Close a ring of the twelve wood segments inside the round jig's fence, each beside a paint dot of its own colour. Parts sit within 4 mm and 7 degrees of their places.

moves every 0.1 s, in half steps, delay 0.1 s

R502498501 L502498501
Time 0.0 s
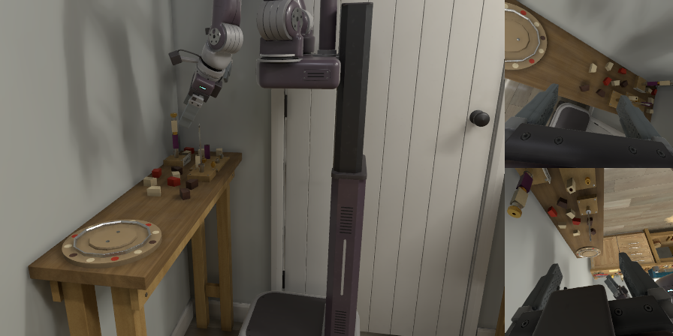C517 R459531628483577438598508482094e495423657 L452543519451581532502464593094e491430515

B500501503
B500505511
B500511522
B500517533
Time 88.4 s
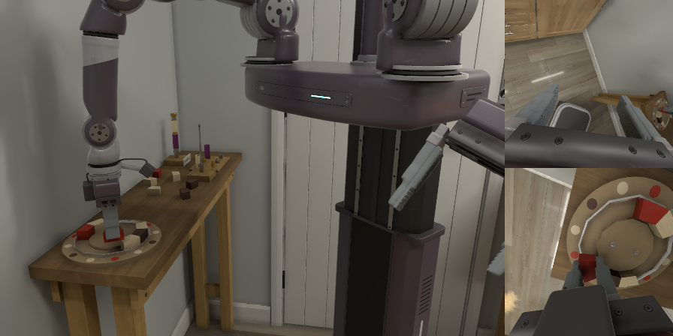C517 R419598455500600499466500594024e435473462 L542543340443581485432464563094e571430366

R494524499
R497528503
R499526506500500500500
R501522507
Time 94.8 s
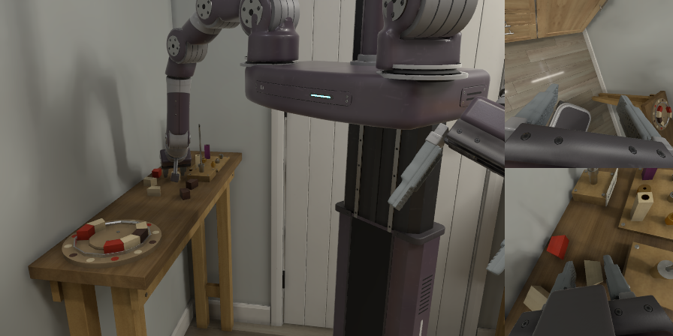C517 R428607592478569569595500530047e454500539 L542543341443581485432464563094e571430366

R500498500500500500470
hold
hold
hold
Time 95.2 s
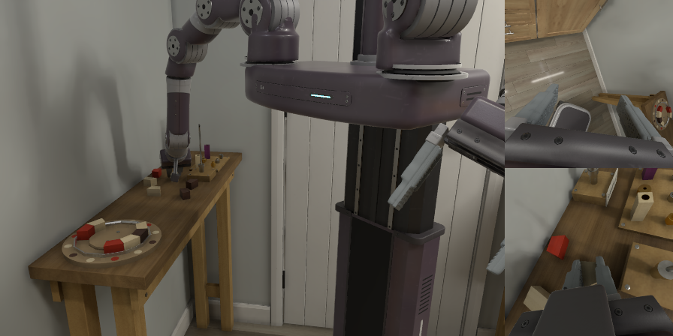C517 R428607592478569569595500530024e454500539 L542543341443581485432464563094e571430366

hold
R500466496
R498434488
R492422462
R485428433
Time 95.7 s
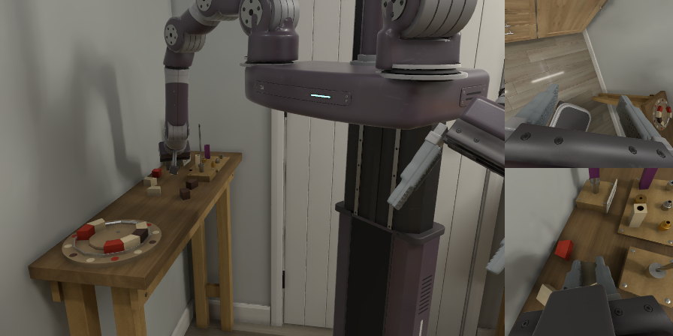C517 R427599590478569569595500530024e453493539 L542543341443581485432464563094e571430366

R477446412500500500500
R473468399
R471484394
R471494390
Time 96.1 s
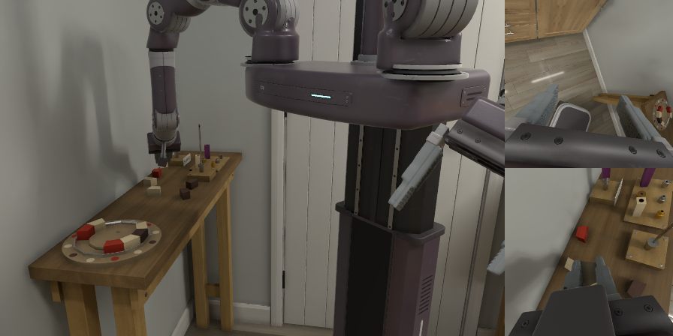C517 R422589571478569569595500530024e445481528 L542543341443581485432464563094e571430366

R471498390500498500500
R473498390
R473498390
R472498392
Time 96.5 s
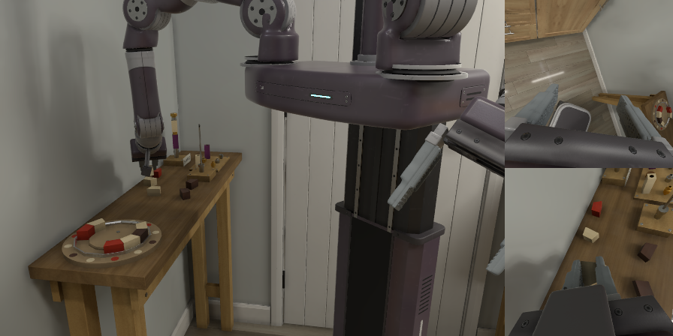C517 R416589548477569569595500531024e436480509 L542543341443581485431464563094e571430366

R470500392497498501500
R470500392
R471500390
R473498390500498500500
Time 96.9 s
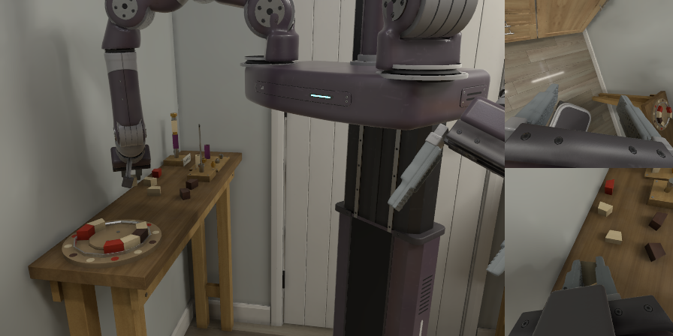C517 R410589525477569568595501532024e432480488 L542543340443581485431464563094e571430366

R472498392
R470500392
R470500392
R471500394499498502500
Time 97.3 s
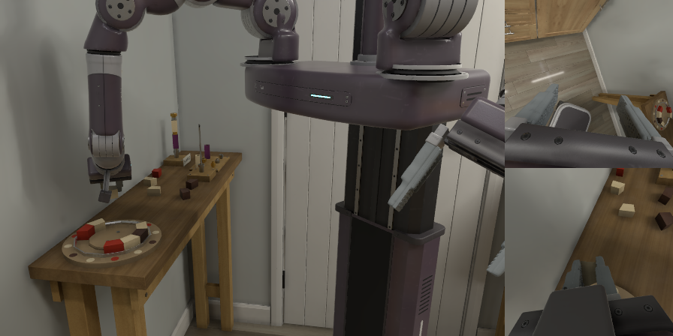C517 R404589501476569568595501532024e433481468 L542543340443581485431464563094e571430366

R471502394
R471506396
R474516404
R476524418
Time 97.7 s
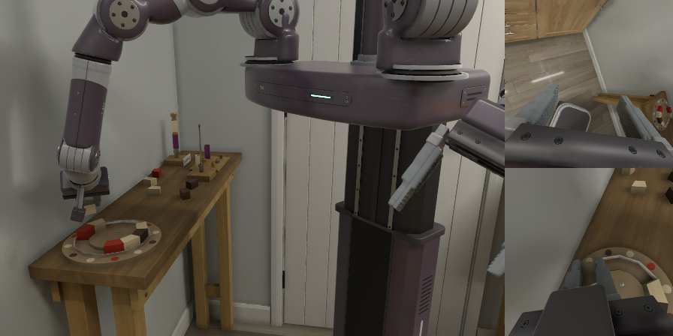C517 R398590478475569568594501533024e436485453 L542543340443581485432464563094e571430366

R484530445
R491532470
R496522489
hold
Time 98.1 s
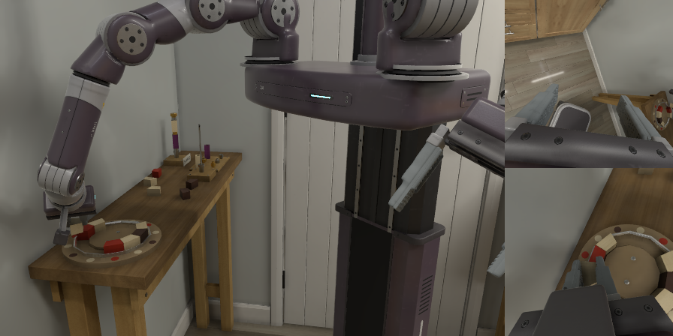C517 R395596468476569568594501533024e440496447 L542543340443581485432464563094e571430366

hold
hold
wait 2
R501498503
hold
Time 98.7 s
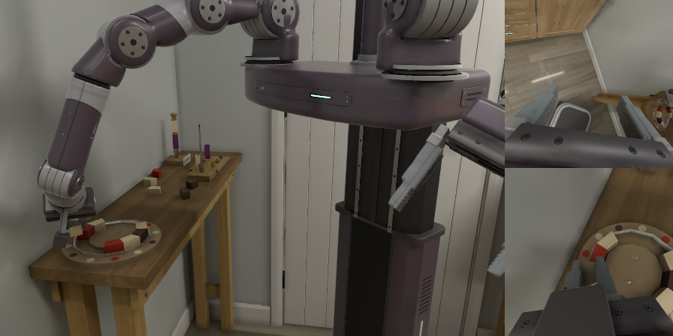C517 R395597467475570567594501533024e440497447 L542543340443581485432464563094e571430366

hold
R507510505
R510522507
R509528508
R506526507
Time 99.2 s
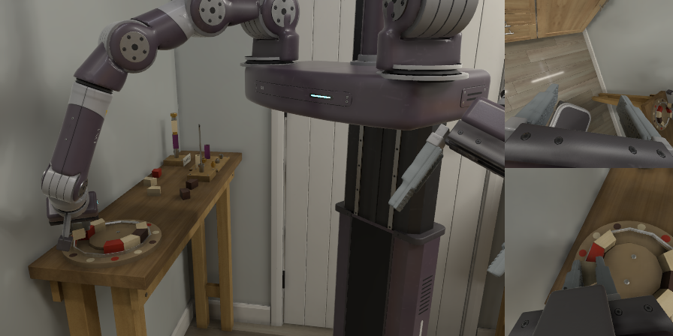C517 R396600468475569568594501533024e440499447 L542543340443581485432464563094e571430366

R505522504
R503516503
R503510503
hold
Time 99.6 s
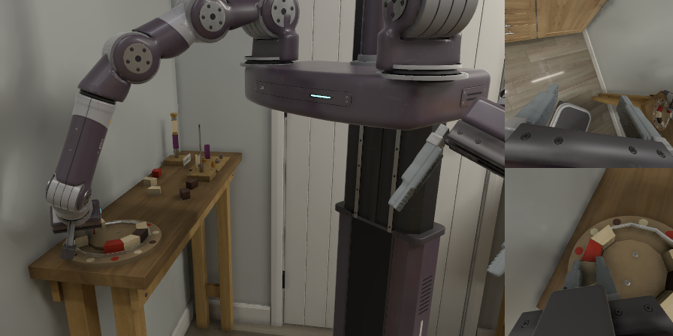C517 R397604469475569568594501533024e441504448 L542543340443581485432464563094e571430366

hold
hold
R501498503501500498510
R501498503501500498509
hold
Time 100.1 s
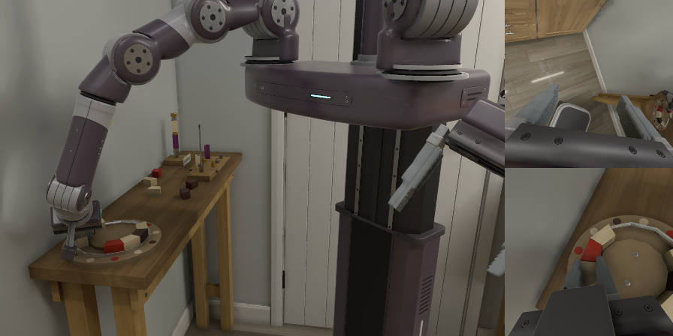C517 R397604469476569568594501533034e441505448 L542543340443581485432464563094e571430366

R500498500
hold
hold
hold
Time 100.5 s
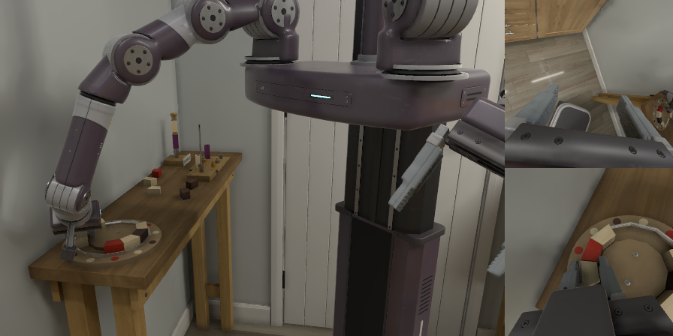C517 R397604469476569568594500533033e441505448 L542543340443581485432464563094e571430366

R501468507500500500529
R503438519
R509432550498502499500
R514444584500504500500
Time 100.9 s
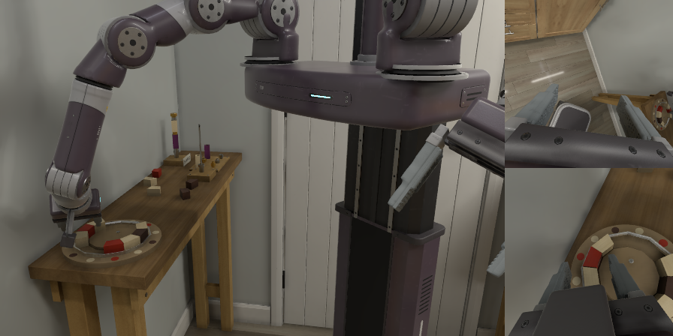C517 R397597471475570568594501534062e440497448 L542543340443581485432464563094e571430366

R516464605
R515480611502506501500
R517492614502508501500
R518496615503508499500
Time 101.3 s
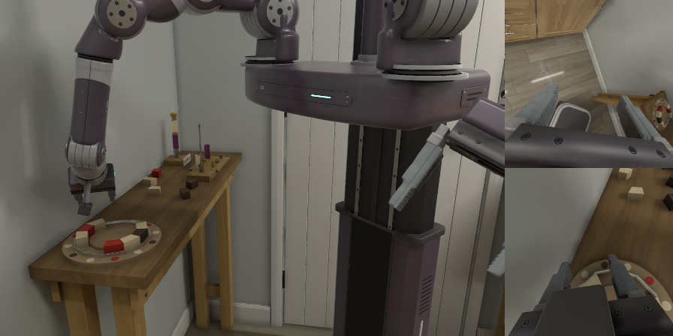C517 R400590493477569568595501531062e434485459 L542543340443581485432464563094e571430366

R518498615503508499500
R517498614502508501500
R518498615502508501500
R518498616504510502500
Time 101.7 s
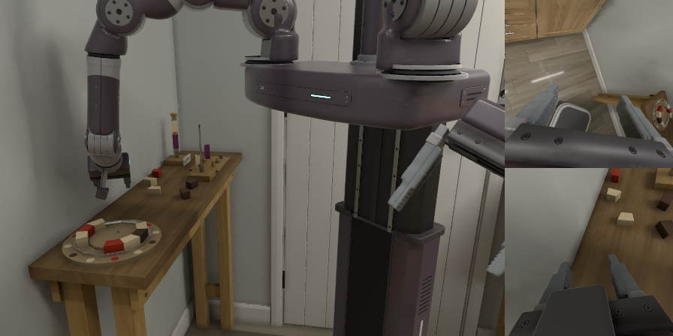C517 R403590517481569570597500525062e431483476 L542543340443581485432464563094e571430366

R517498614504510502500
R517498614504510502500
R517496614504510502500
R518498615504510502500
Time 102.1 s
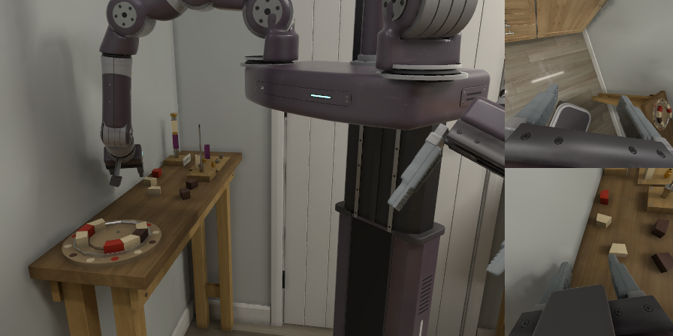C517 R406590541486567573598500518062e431483494 L542543340443581485432464563094e571430366

R518498615503508499500
R517498614503508499500
R517496614504508502500
R517498614504508502500
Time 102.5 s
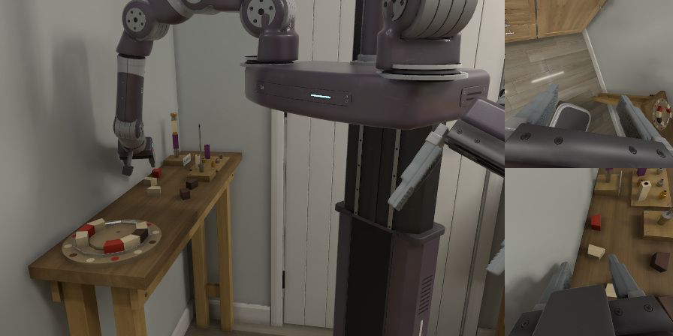C517 R409590565491566574599500512062e434485512 L542543341443581485432464563094e571430366

R517502612502508501500
R516506609502506501500
R515512602502504501500
R512522588503504499500
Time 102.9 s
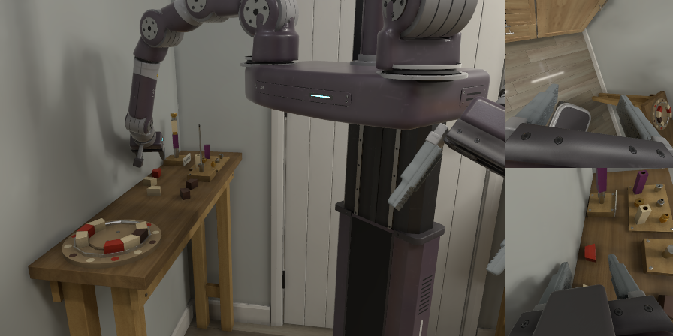C517 R412591588494565575600500507062e440490527 L542543341443581485432464563094e571430366

R509528560
R505530535502502501500
R503518514
hold
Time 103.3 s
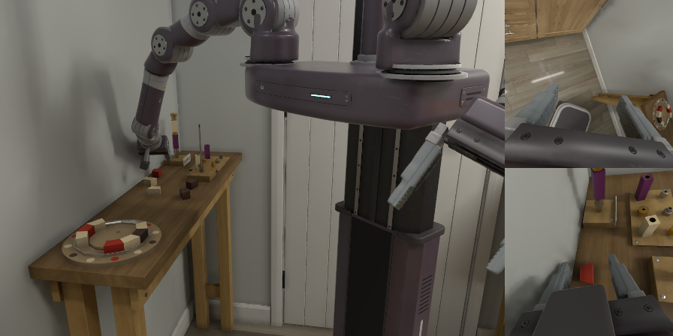C517 R414597599496565576600500505062e445500533 L542543341443581485432464563094e571430366

R501498498
hold
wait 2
R501498498
hold
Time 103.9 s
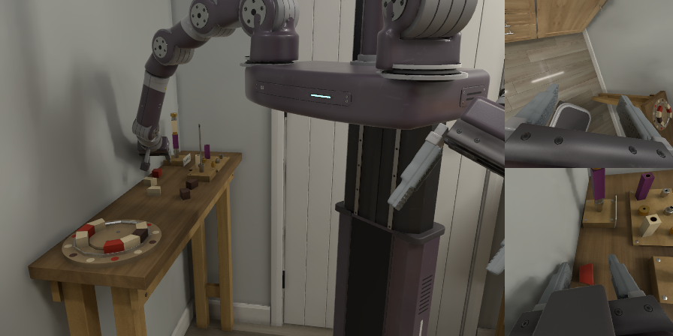C517 R414598599496565576600500505062e445501533 L542543341443581485432464563094e571430366

hold
R501498498
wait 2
R502514505
R502530512
R501538513502498501500
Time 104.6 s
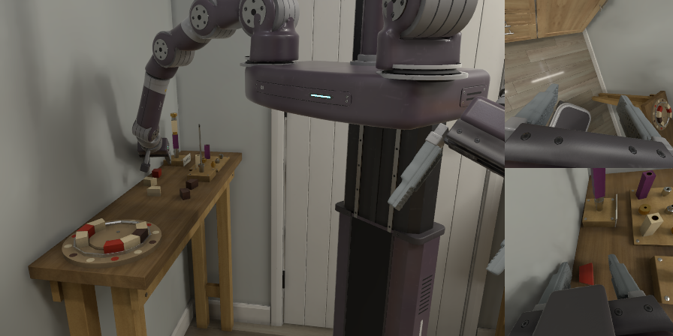C517 R414600600496565576600500505062e445502533 L542543341443581485432464563094e571430366

R501534509
R501526503
R500514500
R501506498
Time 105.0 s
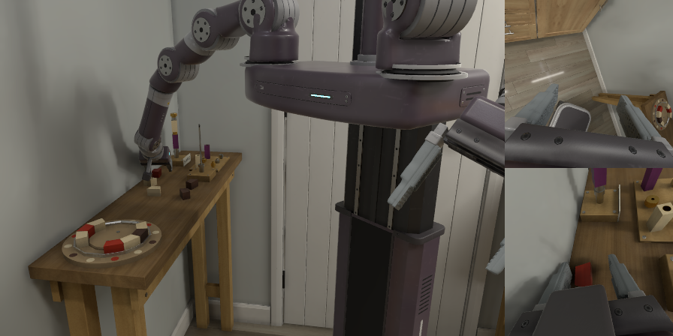C517 R414606602495564576600500506062e448512533 L542543341443581485432464563094e571430366

hold
hold
R502498501500500500460
R502498501500500500460
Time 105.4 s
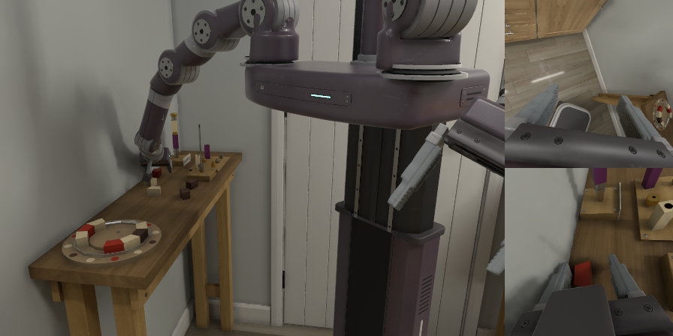C517 R414607601495564576600500506062e448514532 L542543341443581485432464563094e571430366

R500498500500500500460
R501498498500500500476
hold
hold
hold
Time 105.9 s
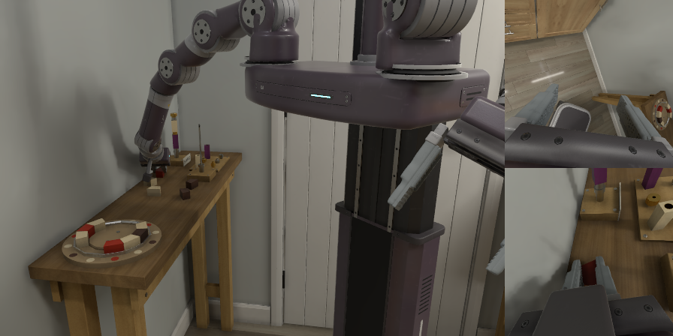C517 R414607602495564576600500506024e448514532 L542543341443581485432464563094e571430366

R502466496
R502434490
R505422463500496500500
R509428434500492500500
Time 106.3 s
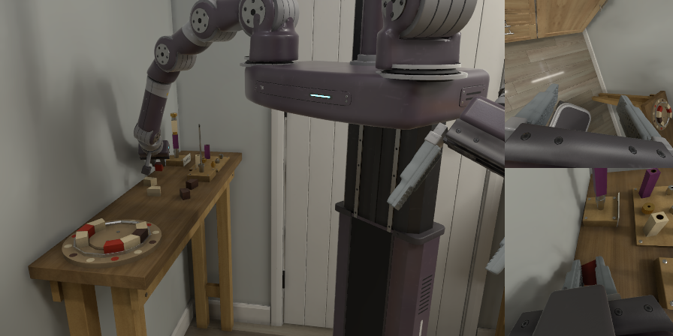C517 R414599600494564577600500507024e446505534 L542543341443581485432464563094e571430366

R508444410498490499500
R509464397498486499500
R510484391500482500500
R508494390500480500500
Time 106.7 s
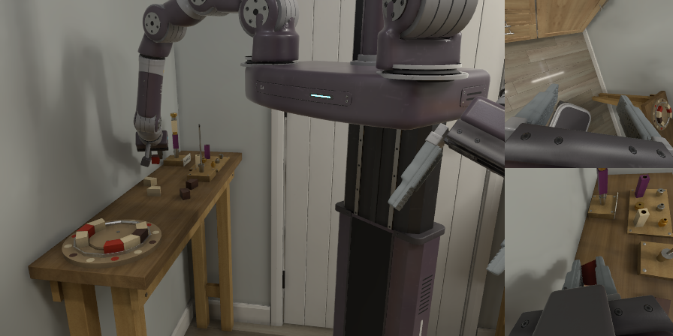C517 R415589581487564575599501516024e442487527 L542543341443581485432464563094e571430366

R509498388500478500500e476482444 Le499500502
R509500388500474500500
R509500388500472500500
R508500386500472500500
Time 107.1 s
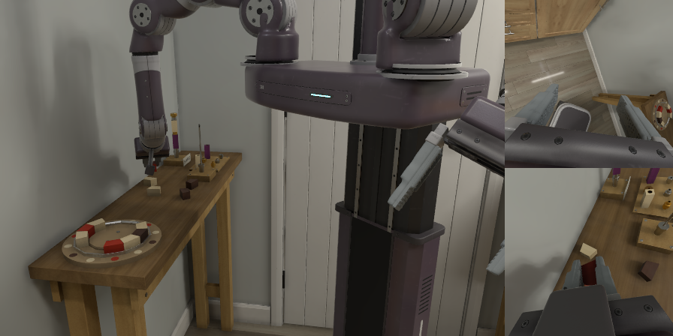C517 R417589558475564572594500533024e438482515 L542543341443581485431464563094e571430366

R509500387498472499500
R508500386498470499500
R508500386500470500500
R509502387500472500500
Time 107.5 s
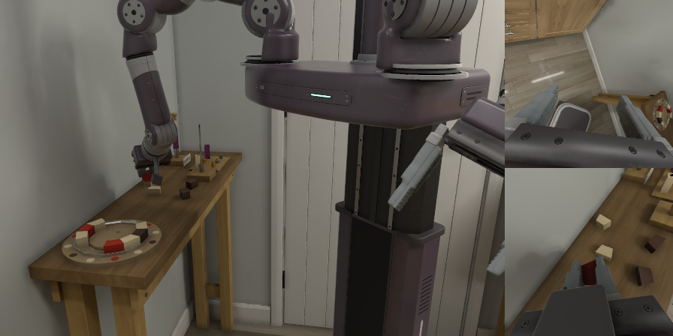C517 R418588534461564566586500552024e435482499 L542543340443581485431464563094e571430366

R509502388500474500500
R509500388500474500500
R509504388498476499500
R511508389498478499500
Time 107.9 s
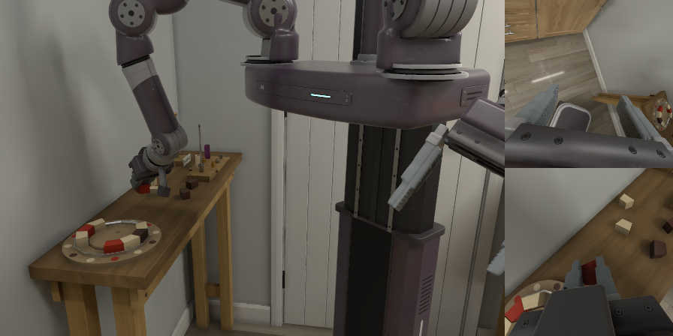C517 R420589510449564558575500567024e436484477 L542543340443581485431464563094e571430366

R510518400500482500500
R508526414500486500500
R506532441498490499500
R503530468498492499500
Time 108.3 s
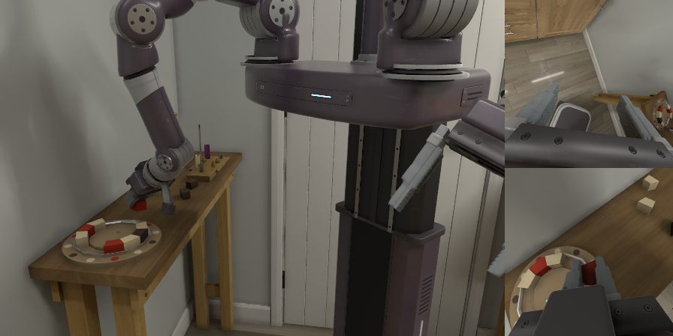C517 R422593490443564551567500575024e443487456 L542543340443581485431464563094e571430366

R502520490
hold
hold
hold
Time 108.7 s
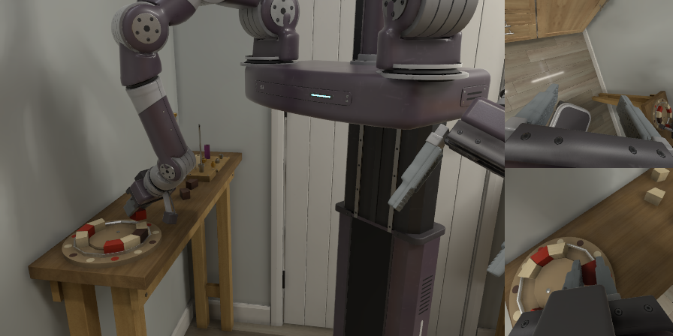C517 R422597488441564549565500576024e445491453 L542543340443581485432464563094e571430366

hold
R500500500
R499506502
R498514504502500501500
R497522503
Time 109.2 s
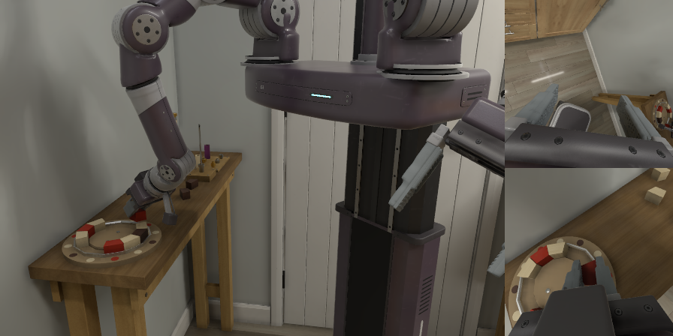C517 R422598488441564550565500576024e445492453 L542543340443581485432464563094e571430366

R498526499
R499524497
R501520498499498502500
R502512501
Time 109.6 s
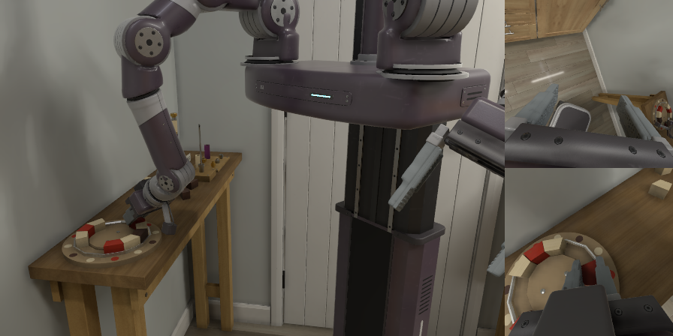C517 R421603487441563550564500576024e446498453 L542543340443581485432464563094e571430366

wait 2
R499500502
hold
R499500502500500500510
R499500502500500500509
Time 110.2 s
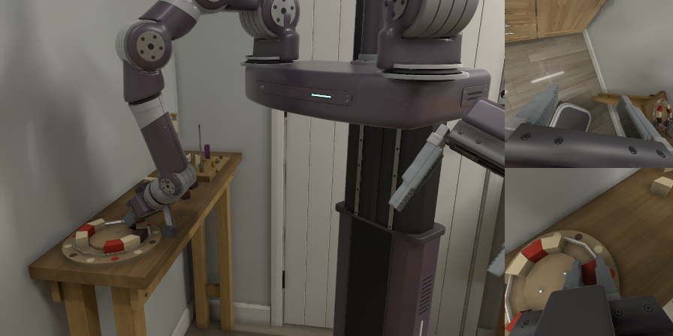C517 R421604487441563550564500577024e446499453 L542543340443581485432464563094e571430366

hold
hold
hold
hold
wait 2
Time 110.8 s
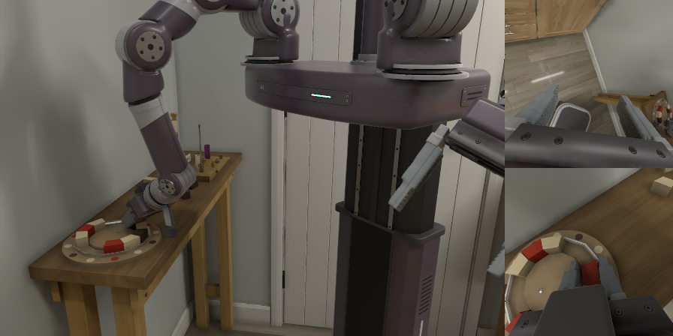C517 R421604487441563550564500577033e446499453 L542543340443581485432464563094e571430366

R501500503
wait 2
R501498503
hold
R501494503500500500511
R503468508500502500500
R508442521500504500500
R521440553498508499500
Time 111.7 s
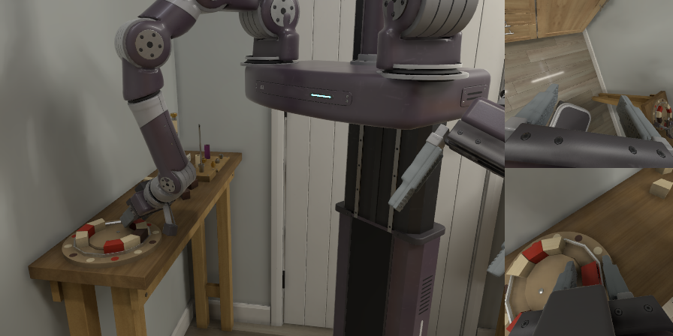C517 R421602488441563550564500576044e445497453 L542543340443581485432464563094e571430366

R534454584498514499500
R540472604500520500500
R541486611500526500500
R543496612498528499500
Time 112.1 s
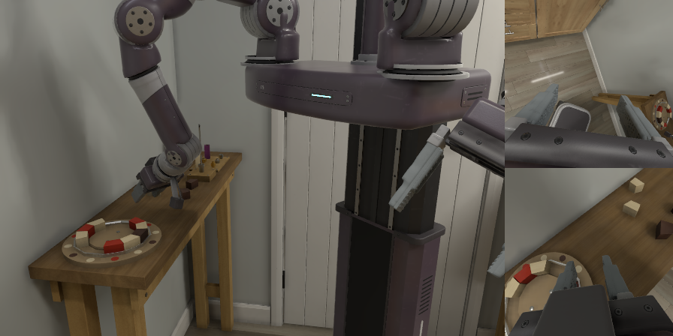C517 R427592503446564554571500570044e441488465 L542543340443581485432464563094e571430366

R546500611498530499500
R547502609498530499500
R546504607498530499500
R543510599500528500500
